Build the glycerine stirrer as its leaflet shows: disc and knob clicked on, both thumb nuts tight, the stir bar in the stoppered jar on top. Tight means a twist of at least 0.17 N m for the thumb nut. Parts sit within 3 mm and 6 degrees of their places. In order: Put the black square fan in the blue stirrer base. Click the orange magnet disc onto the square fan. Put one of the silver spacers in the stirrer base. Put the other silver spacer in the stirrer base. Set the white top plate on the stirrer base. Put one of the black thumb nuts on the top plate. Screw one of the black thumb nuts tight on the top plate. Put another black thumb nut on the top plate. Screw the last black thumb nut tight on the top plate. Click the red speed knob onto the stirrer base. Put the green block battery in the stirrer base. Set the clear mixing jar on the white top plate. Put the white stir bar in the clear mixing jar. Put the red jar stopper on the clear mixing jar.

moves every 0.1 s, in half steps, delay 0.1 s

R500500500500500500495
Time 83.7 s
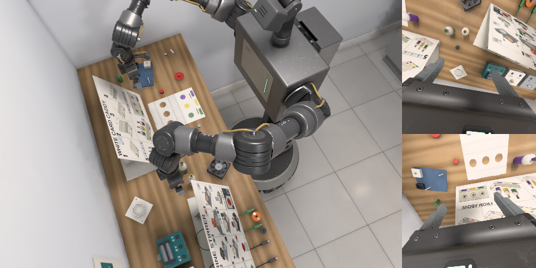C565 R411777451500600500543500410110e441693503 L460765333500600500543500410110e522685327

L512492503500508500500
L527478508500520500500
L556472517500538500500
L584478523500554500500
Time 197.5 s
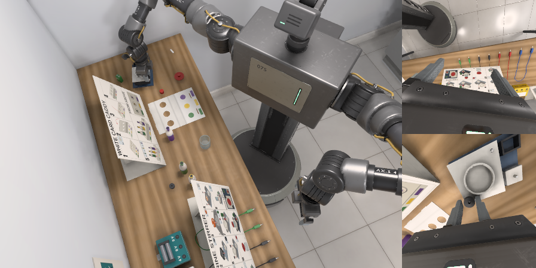C565 R413818483500600500506500600030e443708518 L566754305500600500498500400110e620658292

hold
hold
hold
hold
R500500500500524500500
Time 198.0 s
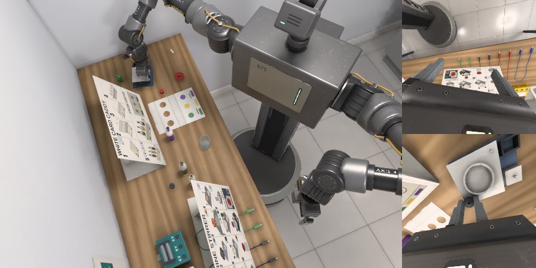C565 R412818483500600500506500600023e443708518 L566754305500600500498500400110e620658292

R500500500500568500500e510510507
R502500499500602500500
R502500499500614500500
R502500499500592500500e505508504
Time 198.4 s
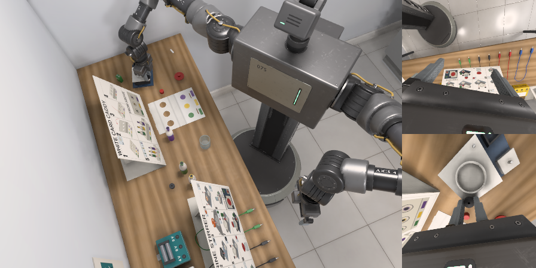C565 R412818483500600500544500590023e444710519 L566754305500600500498500400110e620658292

R502500499500552500500
hold
R500500500
hold
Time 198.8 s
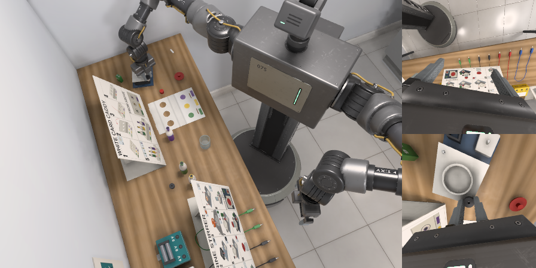C565 R413818483500600500577500564023e444711519 L566754305500600500498500400110e620658292

R500500500500510500500
R500500500500546500500
R500500500500580500500
R500500500500566500500e505510504
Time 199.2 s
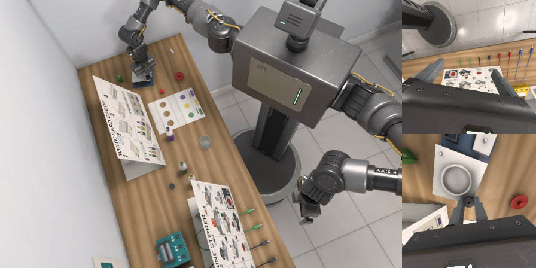C565 R413818483500600500588500548024e444711519 L566754305500600500498500400110e620658292

R500500500500530500500
hold
hold
hold
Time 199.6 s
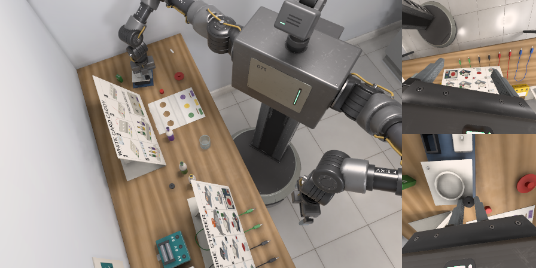C565 R413818483500600500596500528024e445712520 L566754305500600500498500400110e620658292

R500500500500500500510
R500500500500500500506
hold
hold
hold
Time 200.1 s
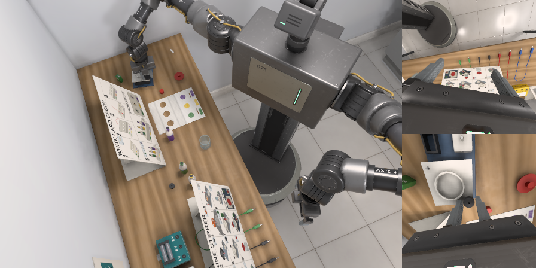C565 R412819483500600500596500528030e445712520 L566754305500600500498500400110e620658292

R500498500
R500498500500476500500
R500500500500432500500
R500500500500398500500e494490495
R501500502500386500500
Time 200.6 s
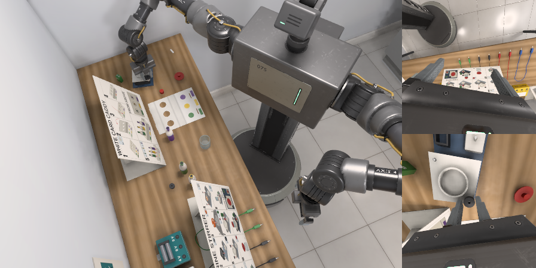C565 R412818483500600500577500564030e444711519 L566754305500600500498500400110e620658292

R500500500498386501500
R502500499500384500500e497492495
R502498499500408500500
R499498498500450500500
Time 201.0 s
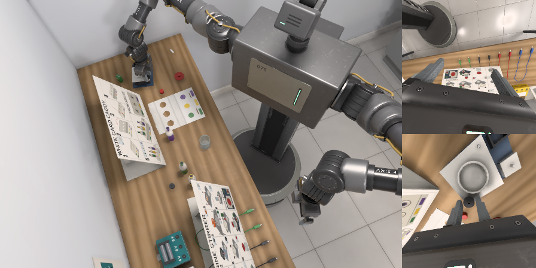C565 R413818483500600500513500599030e443709518 L566754305500600500498500400110e620658292

R500500500
hold
hold
R501500502500500500484
hold
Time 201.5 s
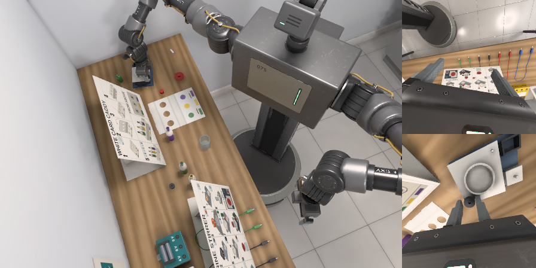C565 R412818483500600500506500600030e443709518 L566754305500600500498500400110e620658292

hold
hold
hold
hold
R499500498500508500500
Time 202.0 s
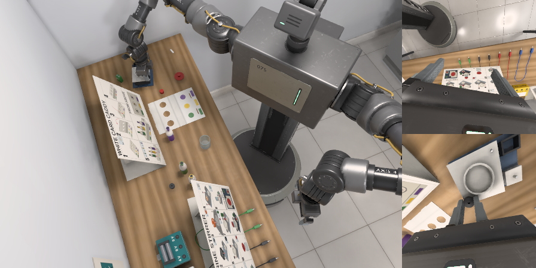C565 R413818483500600500506500600022e443709518 L566754305500600500498500400110e620658292

R499500498500546500500
R500500500500590500500e505508504
R502500499500614500500
R500500500500610500500e506512505
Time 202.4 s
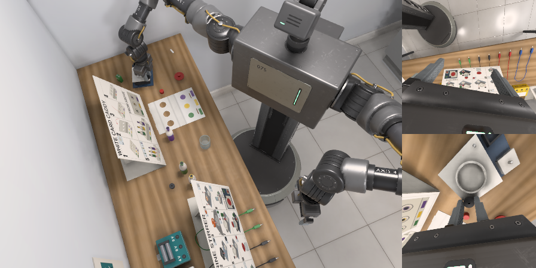C565 R413818483500600500553500585025e444710519 L566754305500600500498500400110e620658292

R500500500500574500500
hold
hold
hold
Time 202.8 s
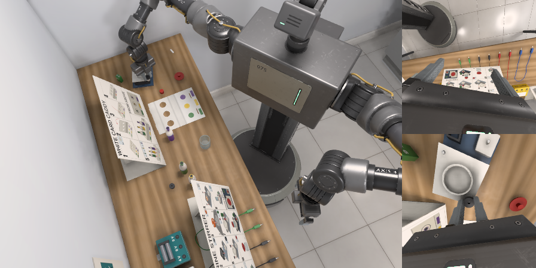C565 R412818483500600500577500564022e444711519 L566754305500600500498500400110e620658292

R500500500500546500500
R500500500500584500500e505508504
R500500500500570500500
hold
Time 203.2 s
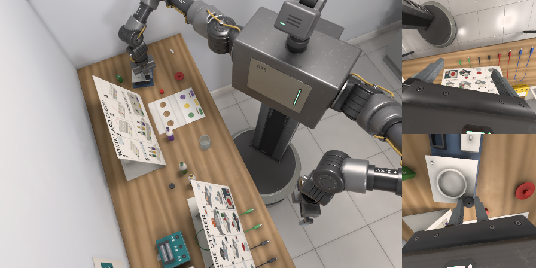C565 R412818483500600500595500531024e445712519 L566754305500600500498500400110e620658292

hold
hold
R500498500500502500516
hold
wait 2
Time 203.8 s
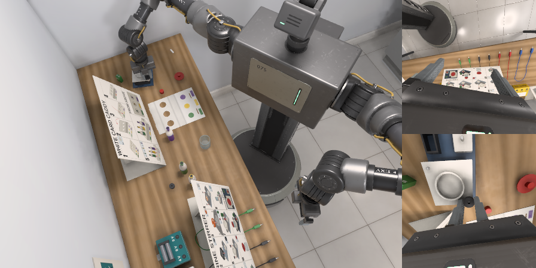C565 R412818483500600500596500528030e445712520 L566754305500600500498500400110e620658292

hold
hold
R502488496
R502466489
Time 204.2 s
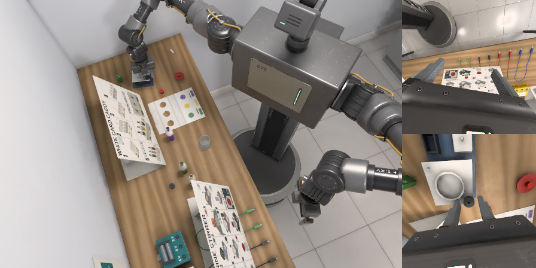C565 R412818483500600500596500528040e445712520 L566754305500600500498500400110e620658292

R504454465500498500500
R511454429500496500500
R514464399500494500500
R515476386500492500500
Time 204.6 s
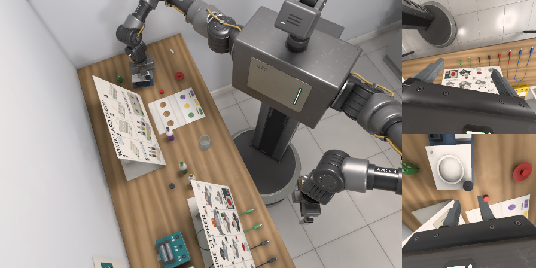C565 R414809471499600500595501530040e441710516 L566754305500600500498500400110e620658292

R515484384499492498500
R518486384499494498500
R522488386500494500500
R525490387500494500500
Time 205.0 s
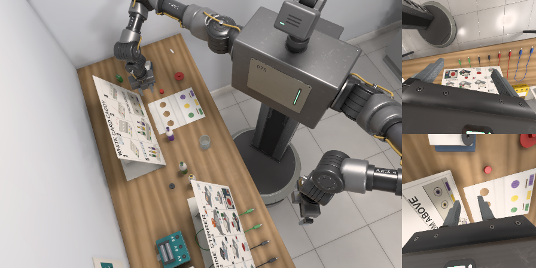C565 R417806450500600500594500534040e431711506 L565754305500600500498500400110e620658292

R525494387500494500500
R526496385500494500500e444496387 Le502500499
R526496385500492500500
R528496387500492500500
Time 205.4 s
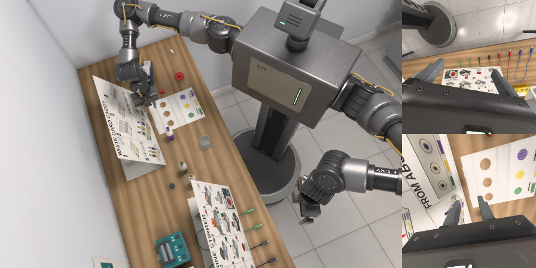C565 R423805424499600500592501539040e417710479 L565754305500600500498500400110e620658292

R530500388499494498500
R532502389500494500500
R533502388500494500500
R536504391500494500500e495502376
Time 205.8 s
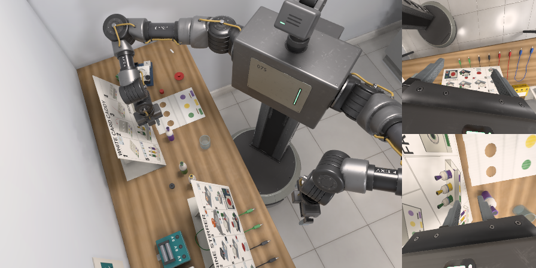C565 R428805404499600500590501543040e412711459 L566754305500600500498500400110e620658292

R534506390499494498500e503502380
R533510391498494501500e511506381
R536514391498494501500e519510381
R537514390500494500500
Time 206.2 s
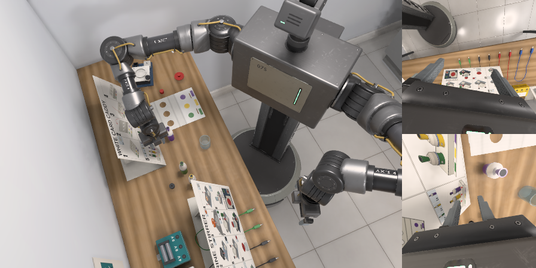C565 R436807379499600500588501547040e413712428 L566754305500600500498500400110e620658292

R538518392499494498500
R537522393499494498500
R535530397
R534536400498496501500
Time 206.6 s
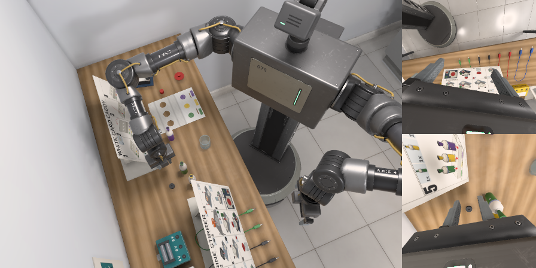C565 R442811359500600500587500550040e418715411 L566754305500600500498500400110e620658292

R531540416498496501500
R521542443498496501500
R508532470
R500516490
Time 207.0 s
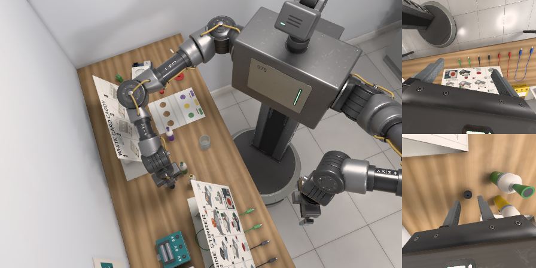C565 R448819344500600500585500552040e428721395 L566754305500600500498500400110e620658292

hold
hold
hold
R500524500e505506494
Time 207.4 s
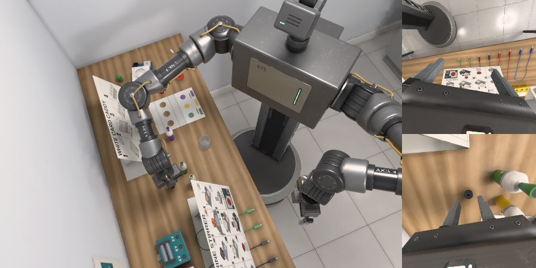C565 R447820344500600500585500552040e429723394 L565754305500600500498500400110e620658292

R499548498e512524489
R497560500
R496552501
R498532501500500500500
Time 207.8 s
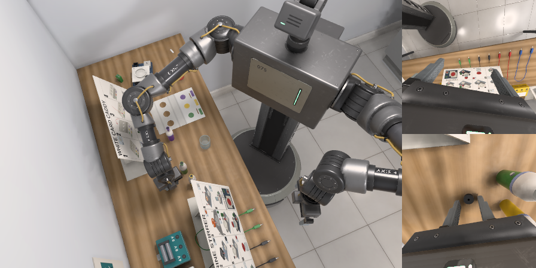C565 R447831343500600500585500552040e431728392 L566754305500600500498500400110e620658292

hold
hold
hold
hold
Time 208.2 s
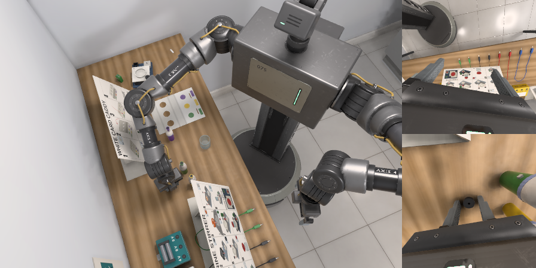C565 R447832343500600500585500552040e431729392 L566754305500600500498500400110e620658292

R500500500500500500460
hold
hold
hold
hold
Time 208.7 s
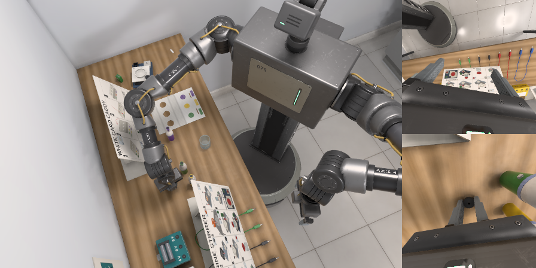C565 R447832343500600500585500552023e431729392 L566754305500600500498500400110e620658292

hold
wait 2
R500472503
R497444507
R490420527500496500500
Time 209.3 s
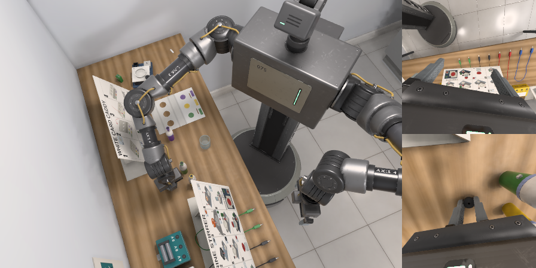C565 R447831344500600500585500552023e431729393 L566754305500600500498500400110e620658292

R484416550502492499500
R476422576502488499500
R468438594502484499500e450448585
R463456607502482499500
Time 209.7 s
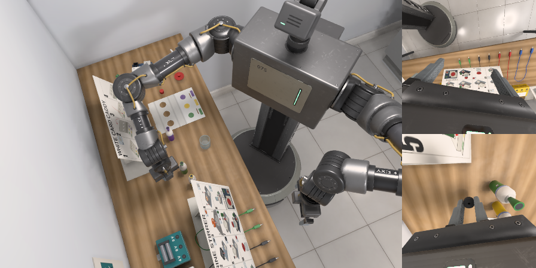C565 R443813355500600500582500557023e420715407 L566754305500600500498500400110e620659292

R463466610502482499500
R465476613502482499500
R462480613500480500500
R464486614500480500500
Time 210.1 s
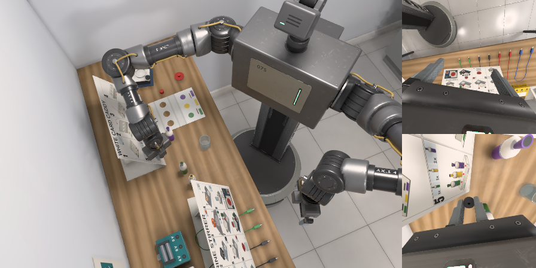C565 R436806377500600500574500567023e413711430 L566754305500600500498500400110e620659292

R464488614500478500500e486486618
R464492614503478500500
R464494612502478499500
R464496612500478500500
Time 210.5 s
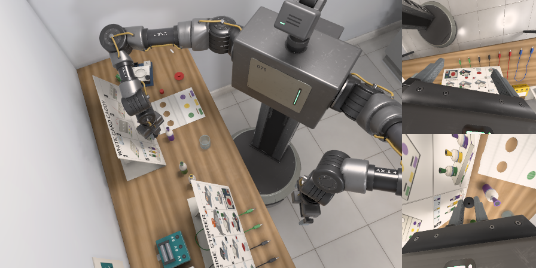C565 R429804400500600500563500578023e411709455 L566754305500600500498500400110e620658292

R462496613500478500500
R461498614501478502500
R461500611500478500500
R460500612500478500500
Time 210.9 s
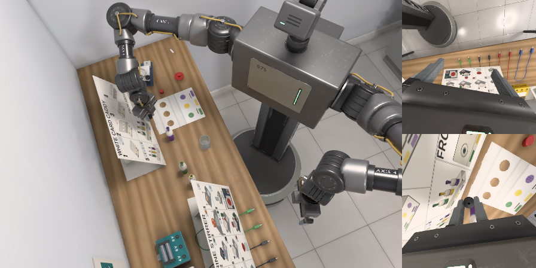C565 R422803420500600500551500586023e415709475 L566754305500600500498500400110e620658292

R461500611500480500500
R458500611501480502500
R460502612501478502500
R458502611501478502500e557512577
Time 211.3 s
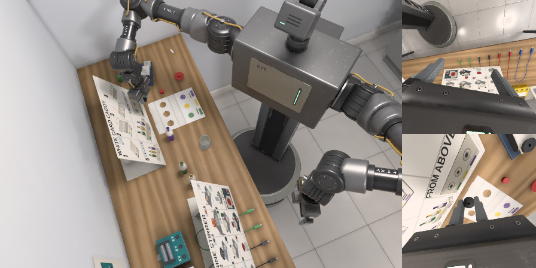C565 R414803443500600500538500592023e426711497 L566754305500600500498500400110e620658292

R458504611500480500500e554508569
R457506609500480500500e547500555
R457508612503480500500
R456512610501482502500
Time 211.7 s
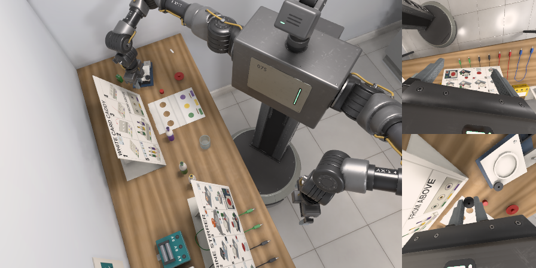C565 R404805468501600500522500597023e438712514 L566754305500600500498500400110e620658292

R456516607501484502500
R458522606501484502500
R460530599501484502500
R469538574501488502500
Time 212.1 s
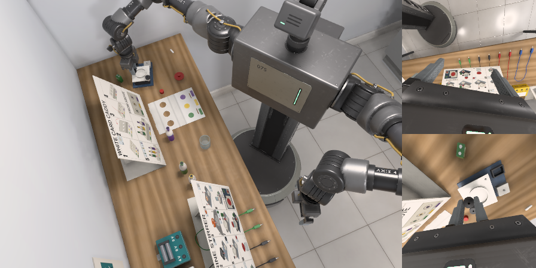C565 R397808488500600500512500599023e442711517 L566754305500600500498500400110e620658292

R481538546501492502500e490510493
R490524517
R498510504
R502500499500500500500
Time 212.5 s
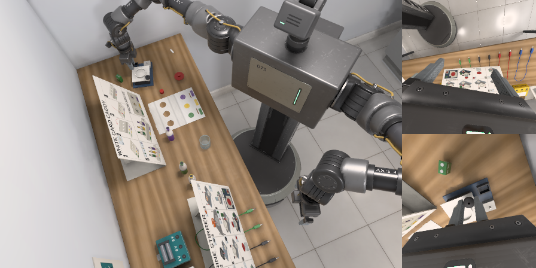C565 R392815499500600500506500600023e441711516 L565754305500600500498500400110e620658292

R502498499
hold
R500506500
R503514500
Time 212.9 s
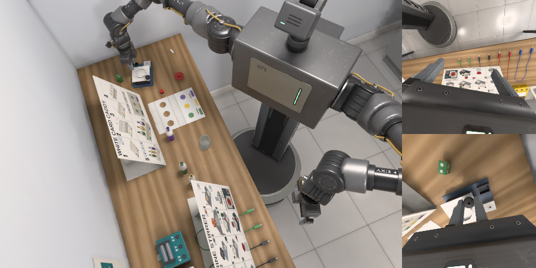C565 R392815499500600500506500600023e441711516 L566754305500600500498500400110e620658292

R503518500
R503518500
R500512500498524501500
R502506499500568500500
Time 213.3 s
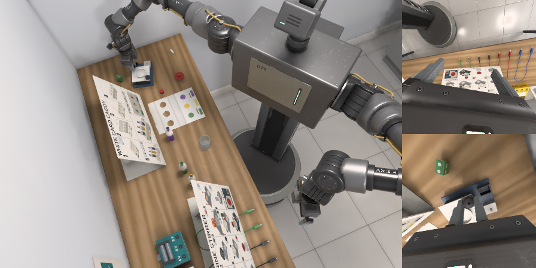C565 R393818499500600500506500600023e440712515 L566754305500600500498500400110e620658292

R500502497500602500500e505518504
R500502497499614498500
R500502497499614498500
R502502499500616500500e509520506
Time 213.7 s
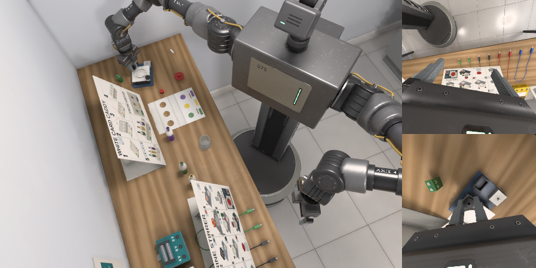C565 R393818499500600500569500572022e441715515 L566754305500600500498500400110e620658292

R500502497500592500500
R500502497500550500500
hold
hold
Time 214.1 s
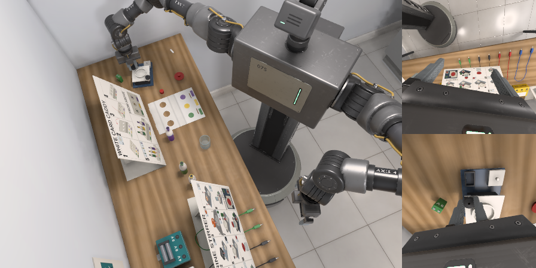C565 R393818499500600500596500529022e442717516 L566754305500600500498500400110e620658292

hold
R500502497499500498510
R500502497499500498508
hold
hold
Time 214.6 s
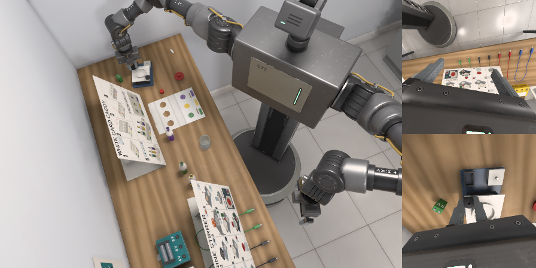C565 R393818499500600500596500528027e442717516 L566754305500600500498500400110e620658292

R501496502
R501488502
R501482502
R500480500
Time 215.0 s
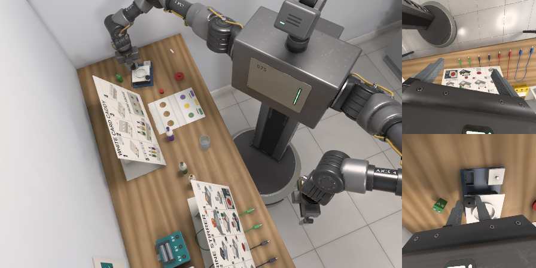C565 R393818499501600500596499528030e442717516 L566754305500600500498500400110e620658292

R500486500500476500500
R500494500500436500500
R500500500500402500500e499490498
R500500500500390500500
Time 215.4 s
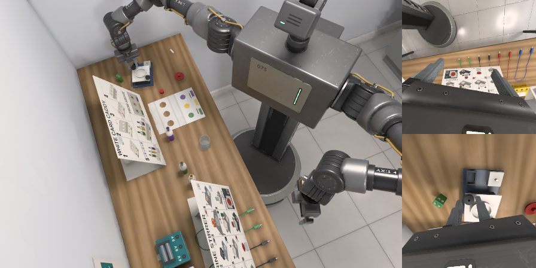C565 R393815499501600500584500554030e442715517 L566754305500600500498500400110e620658292

R500500500498390501500
R500500500498388501500
R502500499500390500500e494484495
R500498500500388500500
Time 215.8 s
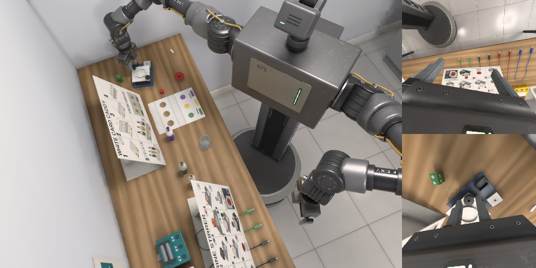C565 R393815499500600500522500598030e441711516 L566754305500600500498500400110e620658292

R500500500500390500500e495492496
R500500500500390500500
R500500500498414501500
R501500502500454500500
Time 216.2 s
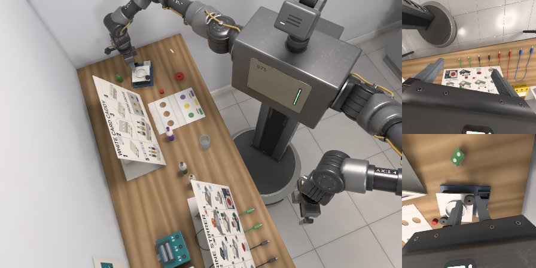C565 R393815499500600500455500589030e440710515 L566754305500600500498500400110e620658292

hold
hold
hold
R500498500500458500482
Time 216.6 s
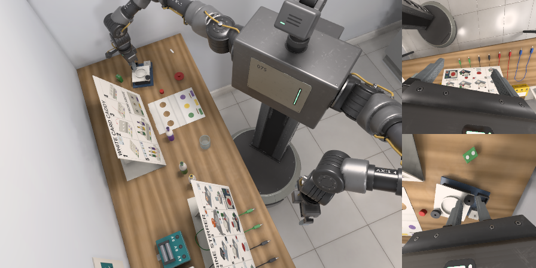C565 R393815499500600500438500578030e439709515 L566754305500600500498500400110e620658292

R500498500500414500500e498494497
R502500499500392500500
R502500499498388501500
R500500500500390500500
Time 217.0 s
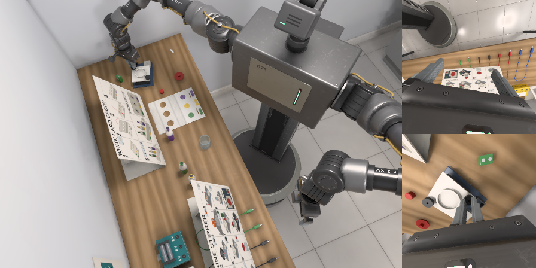C565 R393815499500600500409500541012e439708514 L566754305500600500498500400110e620658292

R500500500500396500500e496494498
R500508500500432500500
R498514501500480500500
R501512502500542500500
